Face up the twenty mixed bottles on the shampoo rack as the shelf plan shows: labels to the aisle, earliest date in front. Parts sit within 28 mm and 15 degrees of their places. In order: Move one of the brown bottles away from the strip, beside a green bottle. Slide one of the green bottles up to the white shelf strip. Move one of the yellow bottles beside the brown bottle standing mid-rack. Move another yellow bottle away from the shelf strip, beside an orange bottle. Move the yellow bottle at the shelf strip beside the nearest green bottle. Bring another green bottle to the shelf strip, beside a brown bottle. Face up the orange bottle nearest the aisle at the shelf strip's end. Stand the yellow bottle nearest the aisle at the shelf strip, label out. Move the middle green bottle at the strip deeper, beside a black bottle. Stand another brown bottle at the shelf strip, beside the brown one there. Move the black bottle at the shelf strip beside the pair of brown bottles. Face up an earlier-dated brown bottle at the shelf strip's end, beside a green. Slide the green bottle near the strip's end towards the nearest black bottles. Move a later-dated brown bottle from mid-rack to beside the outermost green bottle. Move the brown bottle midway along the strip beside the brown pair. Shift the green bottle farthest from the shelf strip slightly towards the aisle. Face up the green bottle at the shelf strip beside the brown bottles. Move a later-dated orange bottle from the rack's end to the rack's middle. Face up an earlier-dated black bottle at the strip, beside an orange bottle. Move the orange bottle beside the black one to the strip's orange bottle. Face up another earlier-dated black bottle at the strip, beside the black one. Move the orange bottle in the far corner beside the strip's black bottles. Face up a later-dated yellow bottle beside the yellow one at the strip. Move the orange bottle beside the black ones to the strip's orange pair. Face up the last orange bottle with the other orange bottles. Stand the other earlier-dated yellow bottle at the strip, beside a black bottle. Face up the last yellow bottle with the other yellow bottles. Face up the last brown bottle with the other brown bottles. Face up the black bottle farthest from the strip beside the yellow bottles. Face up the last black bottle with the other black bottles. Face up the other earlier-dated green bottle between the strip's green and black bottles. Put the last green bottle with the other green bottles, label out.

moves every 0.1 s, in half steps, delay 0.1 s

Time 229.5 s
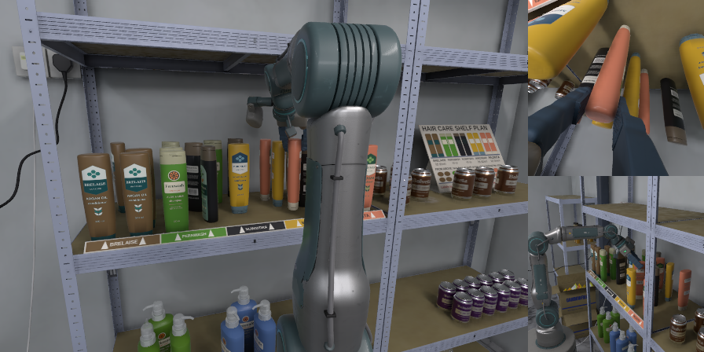C512 R519527474516574566403500523038e523487338

R461496472500530500500
R468496476500536500500
R476496481500538500500
R481496482500538500500
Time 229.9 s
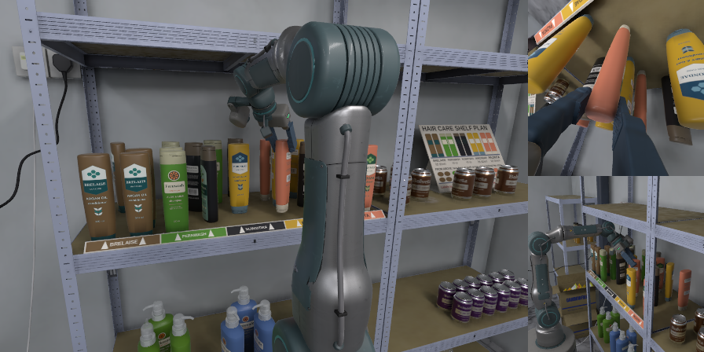C512 R512527469531574560411500546038e522487341

R486496482500538500500
R488496484500538500500
R488498484500538500500
R490498485500538500500
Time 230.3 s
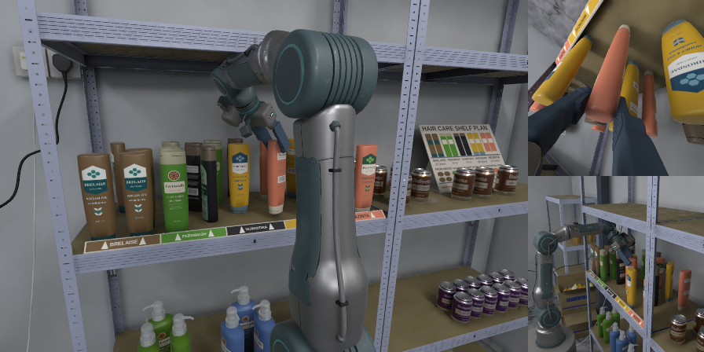C512 R509527466547574549428500569038e519487349

R492498483501540499500
R494498483500540500500
R492496484498538499500
R494496484498538499500
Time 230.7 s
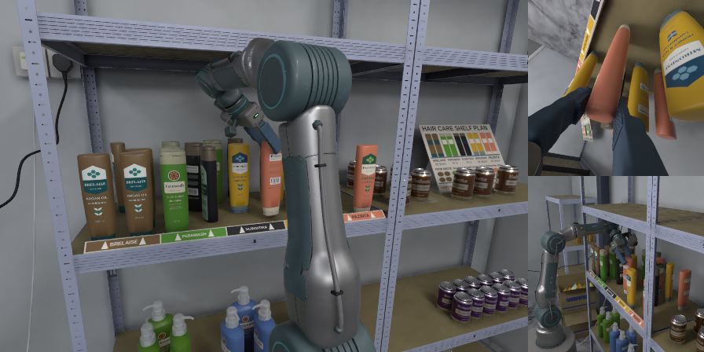C512 R507527463558574533450500587038e513489358

R494498483501534498500
R495498484500530500500
R497500486500524500500
R499504491500516500500
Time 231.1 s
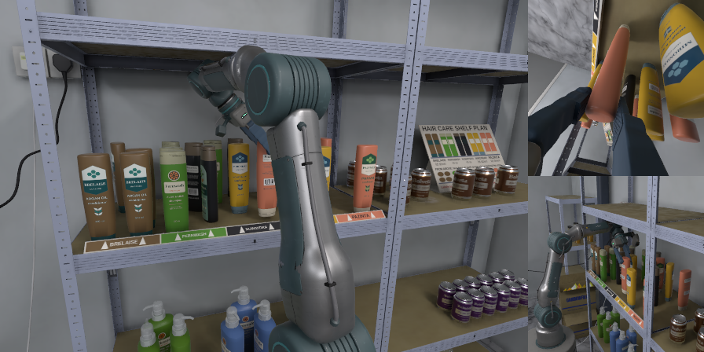C512 R506527460564574520471500596038e509491365

R502508494500508500500
R501510496
R501510498498502499500
R501510498
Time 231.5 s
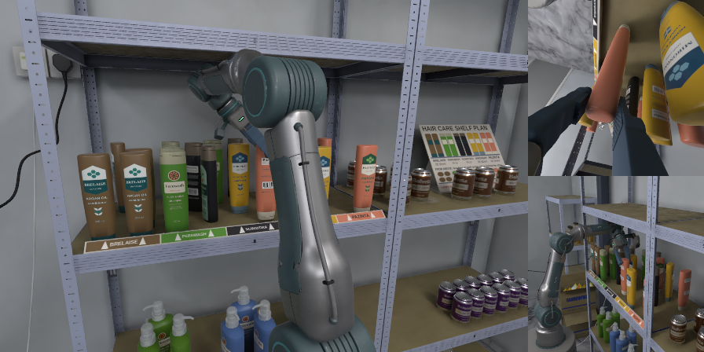C512 R506529460565574517475500597038e508492366

hold
hold
hold
hold
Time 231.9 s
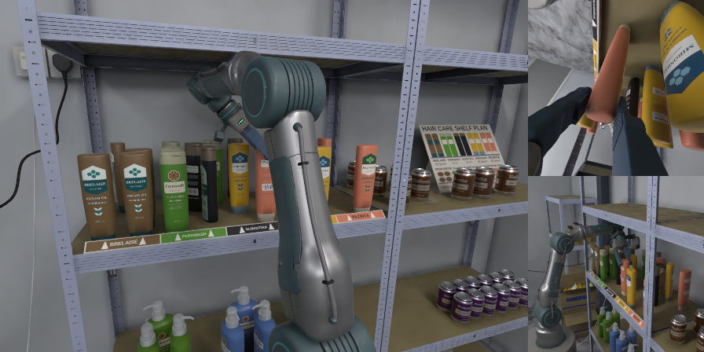C512 R506530460566574517475500597038e508492366

hold
R500500500500500500514
R499500502500500500507
hold
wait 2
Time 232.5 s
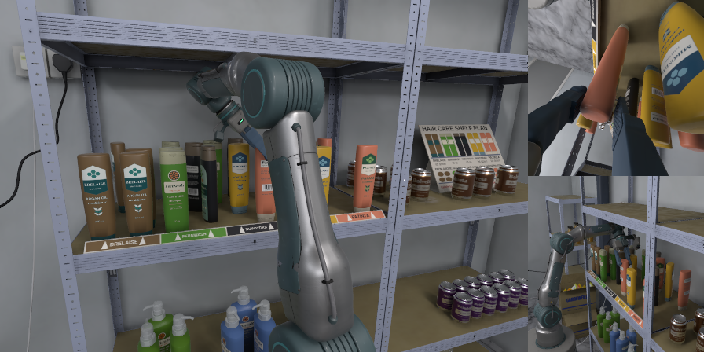C512 R505531460566574517475500597045e508492367

hold
hold
R502498499
hold
R504498499
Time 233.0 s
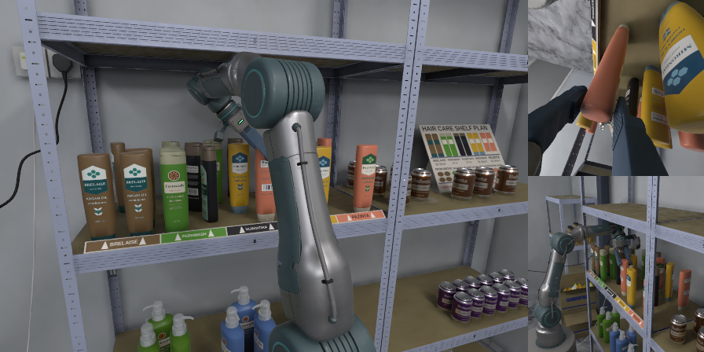C512 R506531460566574517475500597045e508492367

hold
hold
hold
R489482495502500494500
R475464491504500486500
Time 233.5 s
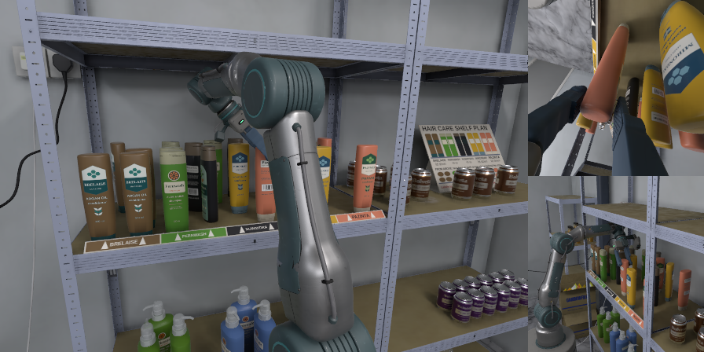C512 R506530460566573517475500597045e507492367

R466454489505500481500
R466452489505500481500
R474452495505500481500
R486454507505502481507
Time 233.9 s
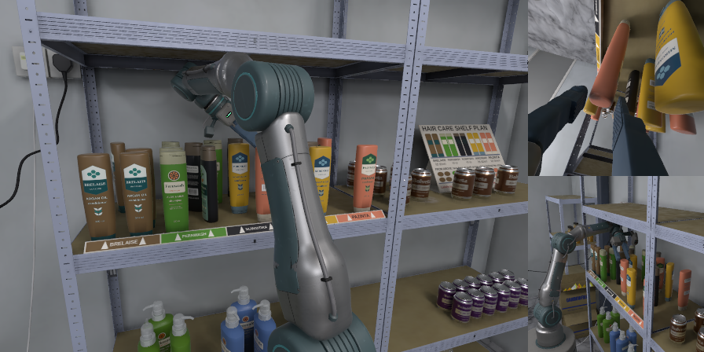C512 R499521459574564519475500597045e502494369

R517470529502502486500
R548486552500502494500
R573496568501504498500
R577498572
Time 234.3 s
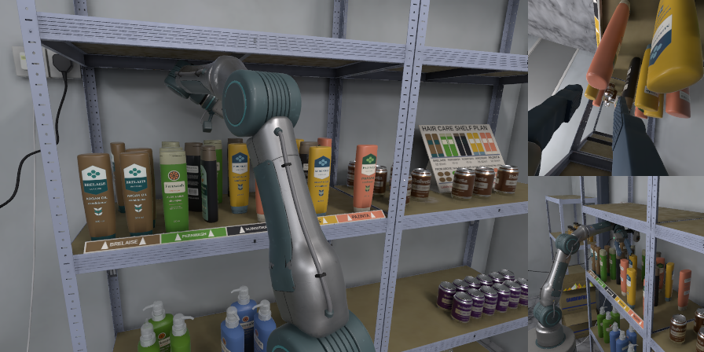C512 R504516467579558519477501597052e501497377

R575498574500502500500
R576496574500502500500
R574498571502504499500
R570498566
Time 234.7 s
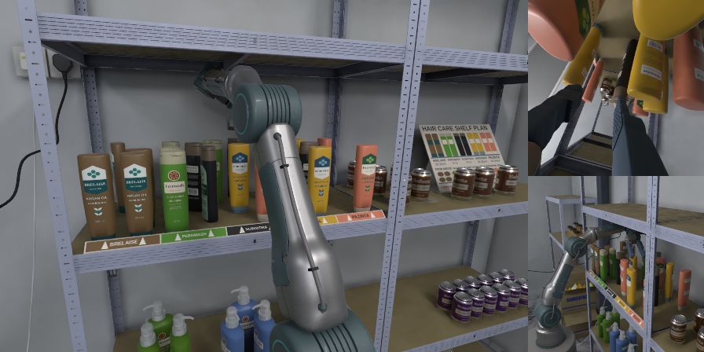C512 R519516482580558516479501598052e503502389

R557498553
R542496539500500498500
R522498519
hold
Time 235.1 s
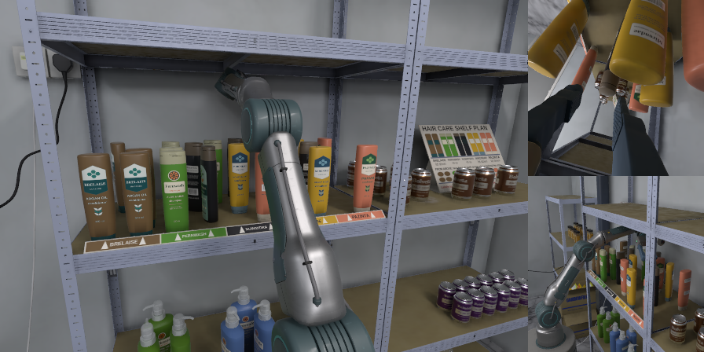C512 R530516493580558515481501598052e505507397

R501496496502500500500
hold
hold
hold
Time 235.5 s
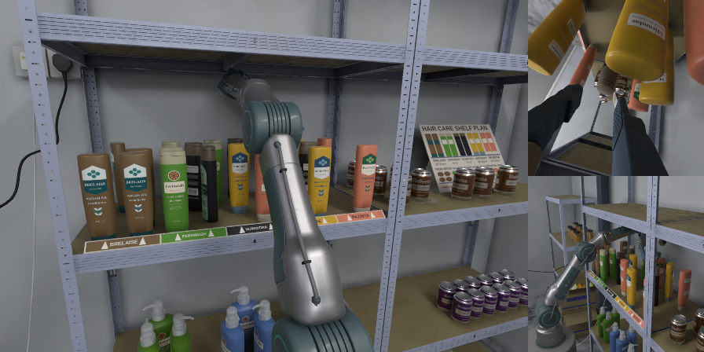C512 R530516493580558515481500598052e505507397

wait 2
R498498498
hold
R499498496
hold
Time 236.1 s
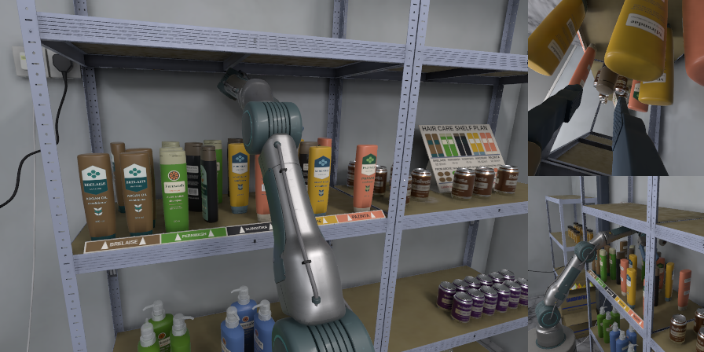C512 R530516493580558515481500598052e505507397

hold
hold
R514516501498500508500
R530536503497500516500
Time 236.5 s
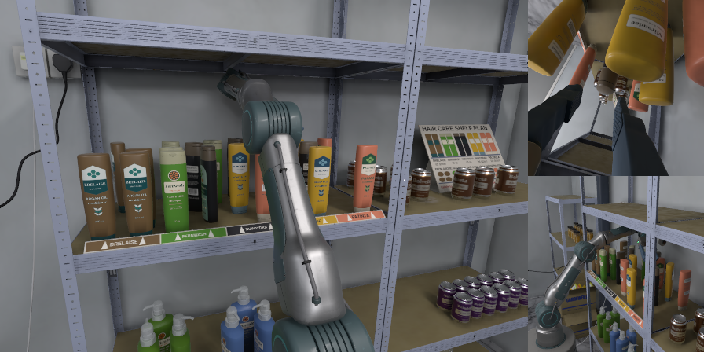C512 R530516493580558515481500598052e505506397

R540544503498500518500
R538544502498500518500
R530538502497500516500
R524530501497500514500
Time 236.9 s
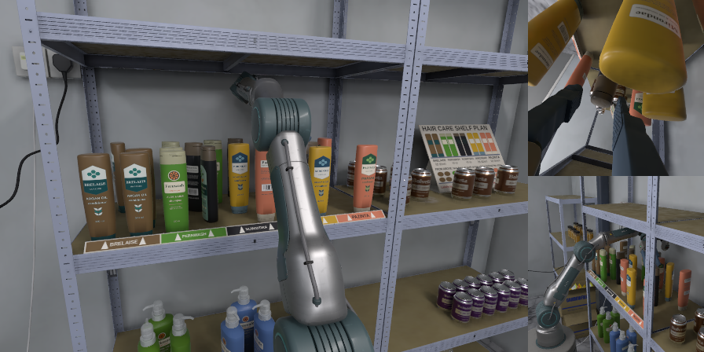C512 R538526494572568514481500598052e511505396

R517520495498500512500
R514512491500500508500
R508506491
hold
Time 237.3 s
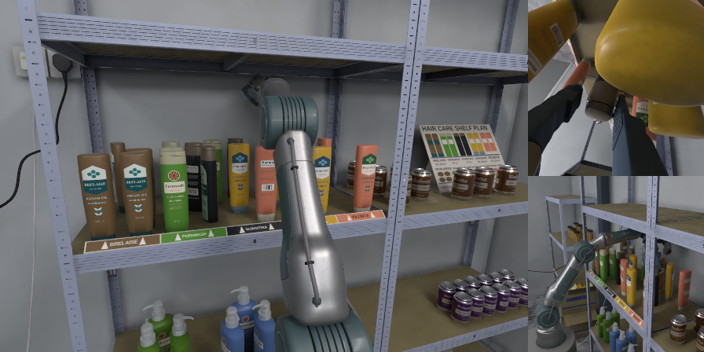C512 R541530494567573513481500598052e513503394

hold
R498498498500500500460
R499498496500500500460
R501496496500500500460
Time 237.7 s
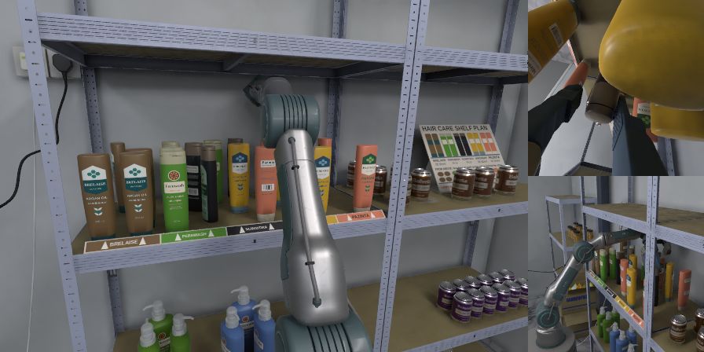C512 R541531494567573513481500598052e513503394

R500496498500500500460
R500496498500500500490
R499496496500500500490
R499494496500500500490
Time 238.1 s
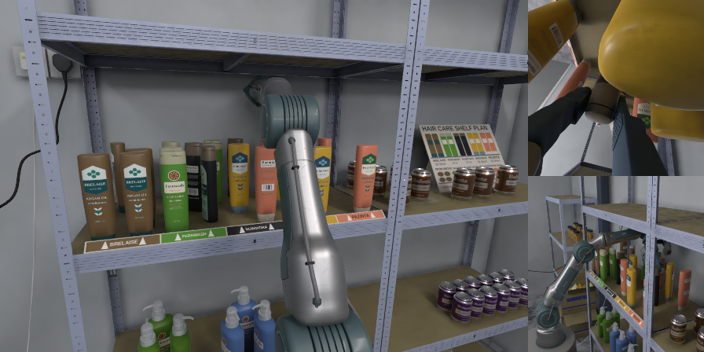C512 R542531494567573513481500598039e513503394

R499482496
R500470498
R500474498
R498486498
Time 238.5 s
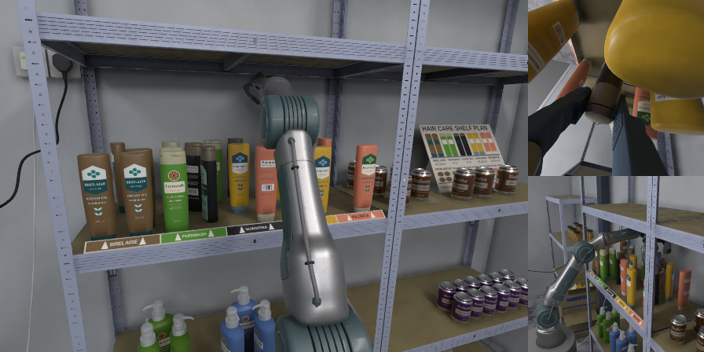C512 R542527494567573513481500598039e513504395

R499494496
hold
hold
hold
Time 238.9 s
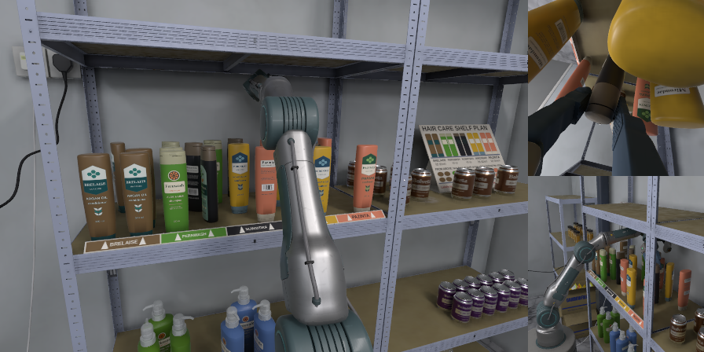C512 R542527494567573513481500598039e513504395

R497496495500494500500
R495498495500490500500
R495496493500490500500
R495496495500490500500
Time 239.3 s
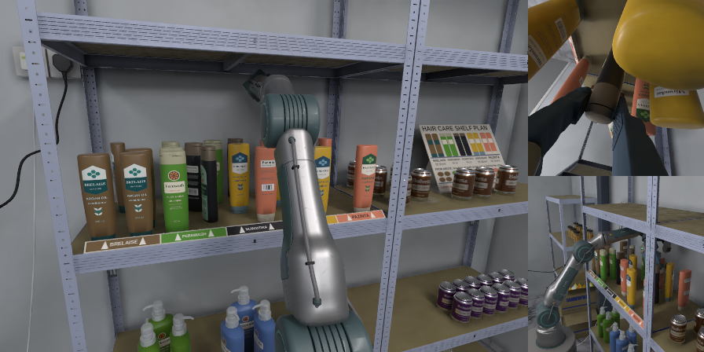C512 R541527493567573516477500597039e514502392

hold
hold
hold
hold
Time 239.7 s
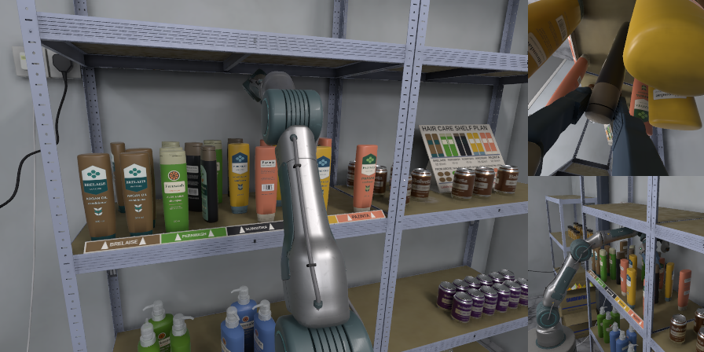C512 R541527493566573518473500596039e514501391

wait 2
R495494496 B500499500
R493496496 B500497500
R491496495 B500496500
R491496493 B500495500
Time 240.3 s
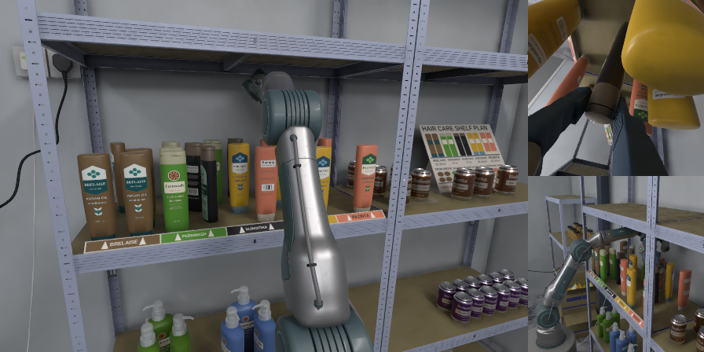C512 R540527493566573518473500596039e514501391

R486494492 B500494500
R486496492 B500492500
R483496493 B500491500
R484496491 B500491500
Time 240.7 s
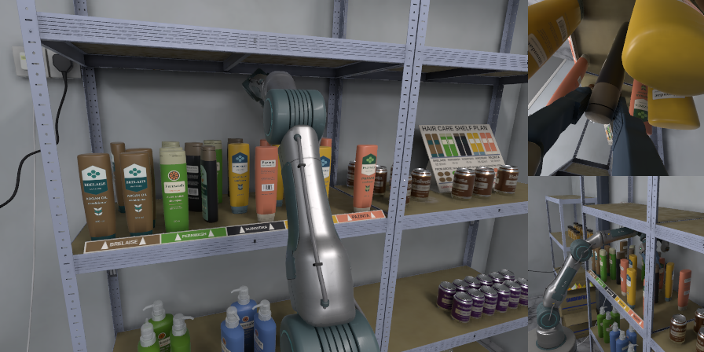C512 R540527493566573518473500596039e516501391

R480496490 B500490500
R476496489 B500489500
R476498491 B500487500
R476498491 B500487500
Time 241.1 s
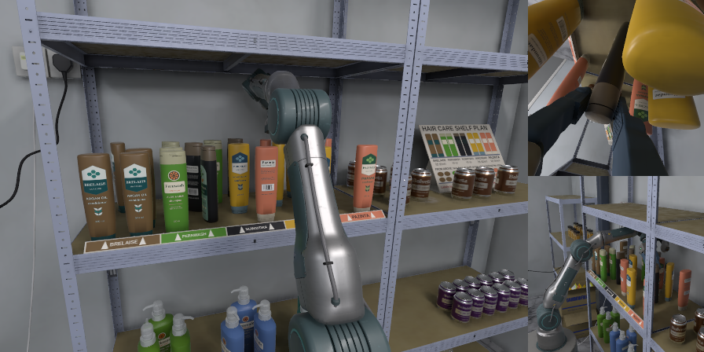C512 R540527493566573518473500596039e519501392

R476496489 B500486500
R472496488 B500485500
R470496487 B500485500
R470496489 B500485500
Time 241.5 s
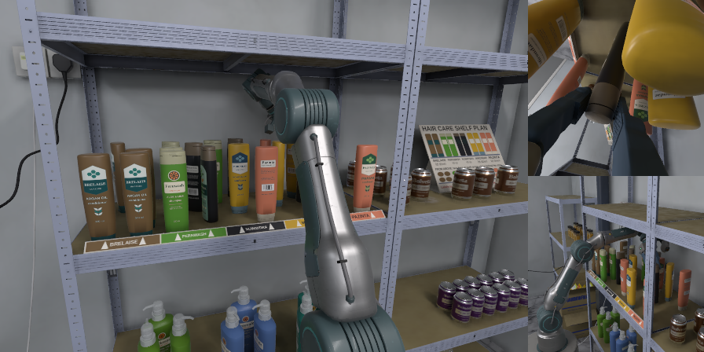C512 R541527493566573518473500596039e523501393

R468496489 B500484500
R468496487 B499483500
R470496487 B499483500
R468496487 B500482500
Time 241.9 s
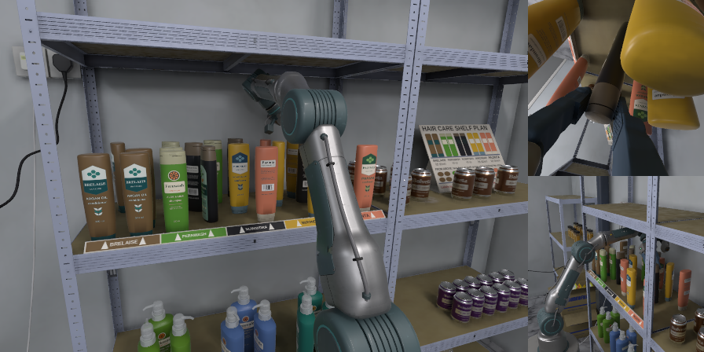C512 R540527493566573518473500596039e527501394

R466498488 B500482500
R466498488498500499500 B500482500
R466494486 B500483500
R469494487 B500483500
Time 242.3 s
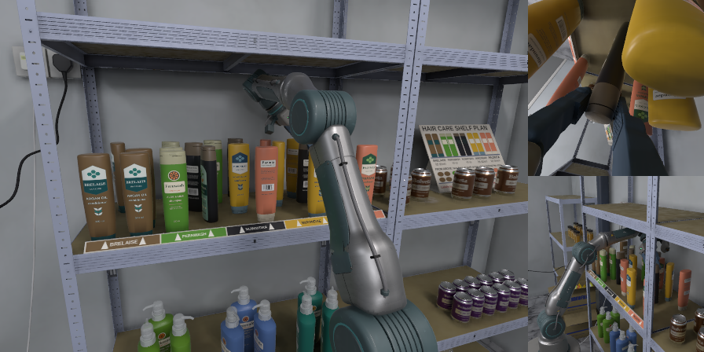C512 R540527493566573518473501596039e531501396

R469496486 B500482500
R469496486 B500482500
R470496489 B500483500
R468498488 B500484500
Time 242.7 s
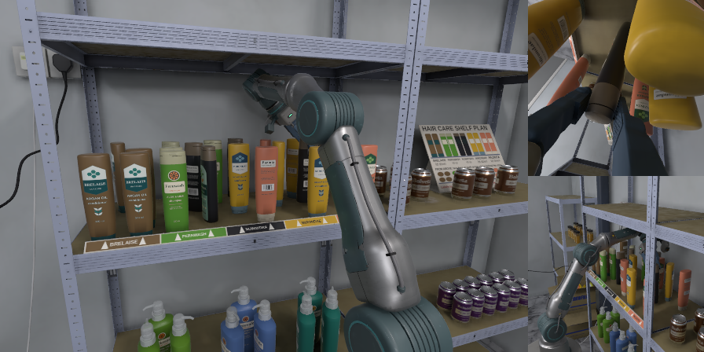C512 R541527493566573518473501596039e536502398

R470498489 B500484500
R470496489 B500484500
R474496488 B500485500
R474496488 B500485500
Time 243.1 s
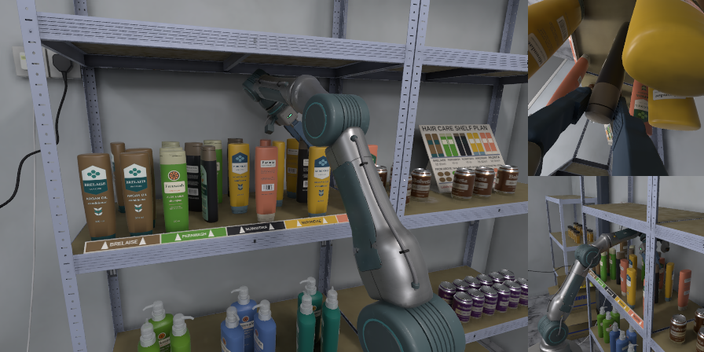C512 R540527494566573518473501596039e539503400

R474496488 B500486500
R478496491 B500487500
R479496492 B500488500
R480496490 B500489500
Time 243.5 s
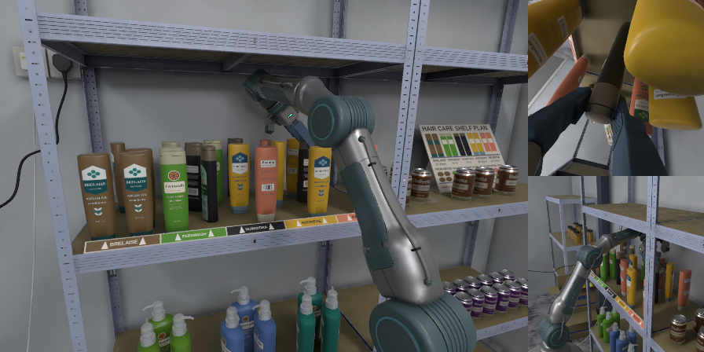C512 R541527494566573518473501596039e542504402

R482496490 B500490500
R484496491 B500491500
R485498494 B500491500
R487498494 B500492500
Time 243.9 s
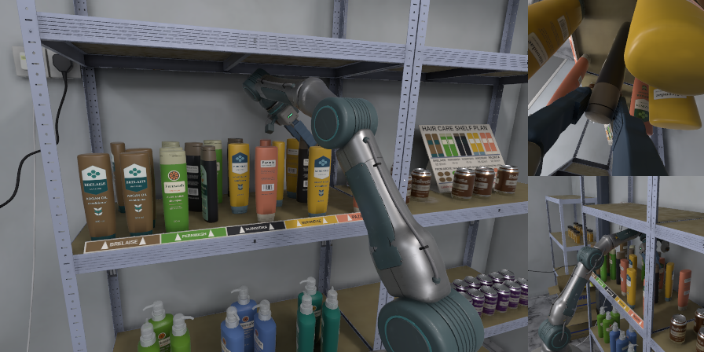C512 R541527493566573518473501596039e544504403

R491496495 B500494500
R493494494 B500495500
R495496494 B500496500
R497496495
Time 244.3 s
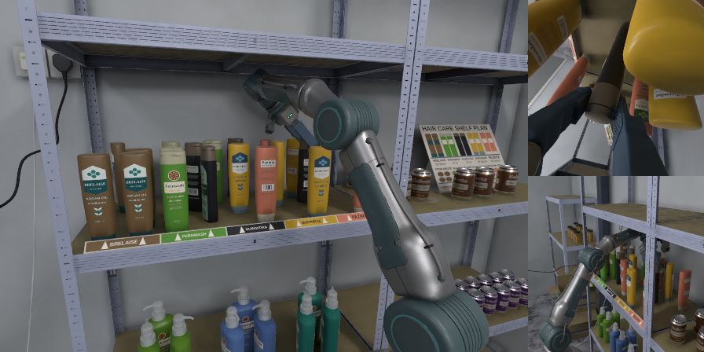C512 R541527494566573518473501596039e545505404

B500499500
hold
hold
hold
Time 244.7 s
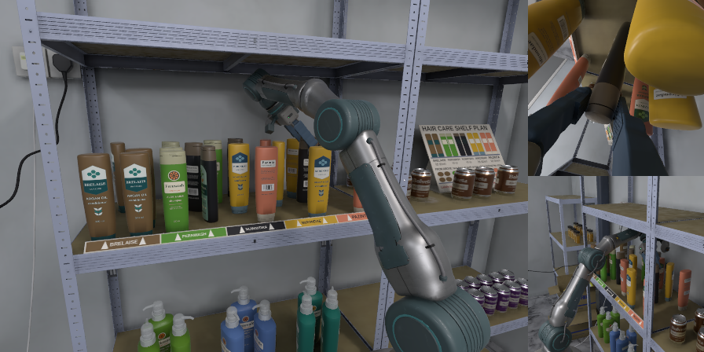C512 R541527494566573518473501596039e546505404

R499496496500492500500
R498496493500482500500
R495496488499472502500
R495496485497466501500
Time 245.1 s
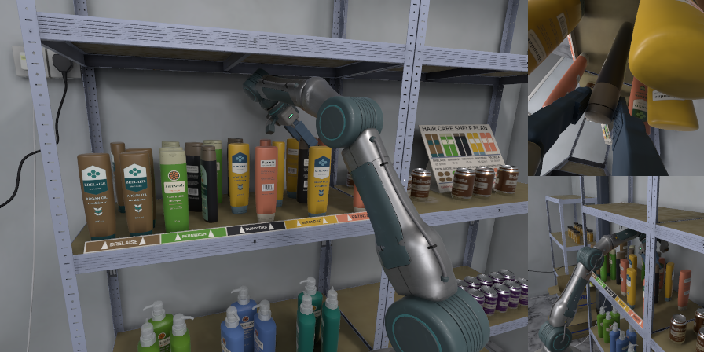C512 R540527493564573524465501594039e548501398

R494496484497462501500
R494496486497462501500
R492496486499462502500
R491496486499460502500
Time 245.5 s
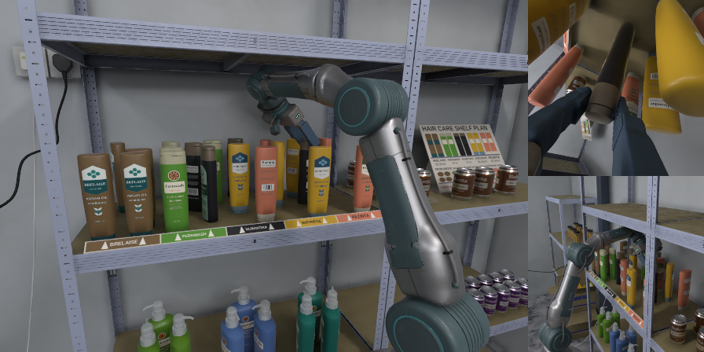C512 R539527490556573539441502581039e555494386

R490494484499460502500
R491494483497460500500
R490496482497462500500
R490496483498462501500
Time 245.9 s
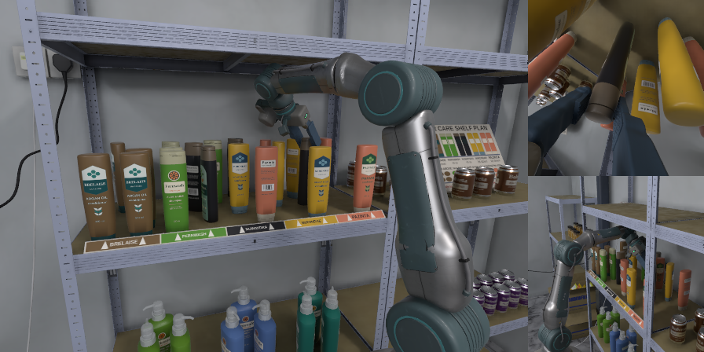C512 R536527488542574553420502560039e563490374

R488496481500460500500
R491496480500460500500
R490496478498460501500
R490494478498462501500
